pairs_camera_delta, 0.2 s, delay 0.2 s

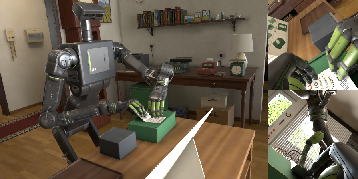R 47 125 1102, 78 58 -24, 46 -79 -41, 0, tips 15 39 124, 20 51 125, 4 50 125, -12 50 121, -28 49 110. L 100 118 1069, 5 97 25, 46 -24 85, 26, tips 15 -26 124, 21 -67 125, 4 -68 125, -13 -67 122, -27 -70 109. Base. Camera 490, -7 -97 -25

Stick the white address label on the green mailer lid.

R: position x=+0 y=+1 z=+1 rotation rx=+0.1 ry=-0.1 rz=+0.5 thumb thumb_x=+0 thumb_y=+8 thumb_z=-3 index index_x=+0 index_y=-5 index_z=-2 middle middle_x=+0 middle_y=-3 middle_z=-2 ring ring_x=+0 ring_y=+0 ring_z=+0 little little_x=+0 little_y=+0 little_z=+0 | L: position x=+0 y=+16 z=+3 rotation rx=-0.3 ry=+0.0 rz=+0.0 grip=-1 thumb thumb_x=+0 thumb_y=-1 thumb_z=+0 index index_x=+0 index_y=+0 index_z=+0 middle middle_x=+0 middle_y=+0 middle_z=+0 ring ring_x=+0 ring_y=+0 ring_z=+0 little little_x=+0 little_y=+0 little_z=+0 | base forward=+0 left=+0 turn_left=+0.0
